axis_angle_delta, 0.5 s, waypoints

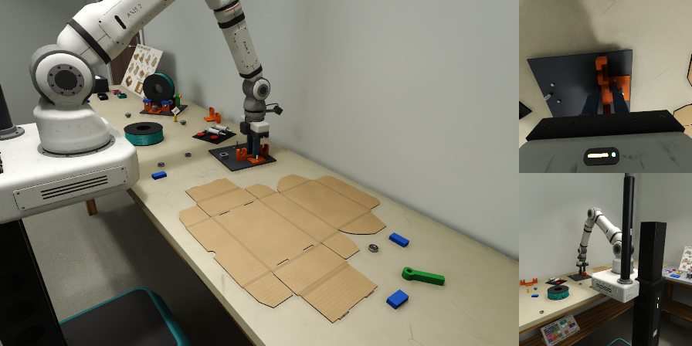R 572 -32 847, 0 1 -100, -10 -99 -1, 24. Base. Camera -55 -822 1294, 57 68 -46, 78 -62 5

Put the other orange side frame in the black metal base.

position: 0.0 0.3 3.7; rotation: 0.29 -0.63 -0.72 0.4; gripper: 6.4
base: 0.0 0.0 0.0
